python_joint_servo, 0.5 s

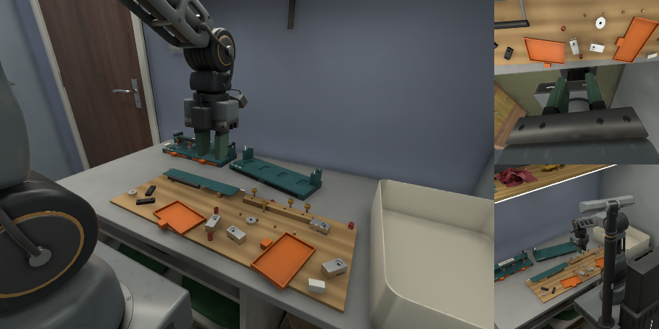R joints 4 -5 125 0 62 -9, 369 -21 211, -5 0 -100, 9 -100 0, 30. Torso joints 439. Base. Camera 11 -287 377, 81 42 -41, 46 -89 1
arm.servo_j([0.067, -0.082, 2.184, -0.004, 1.089, -0.156])
arm.gripper.move(0.030)
torso.move(0.439)
base.move(0.000, 0.000, 0.000)

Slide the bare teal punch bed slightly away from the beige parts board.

arm.servo_j([0.193, 0.168, 1.920, 0.028, 0.935, -0.196])
arm.gripper.move(0.027)
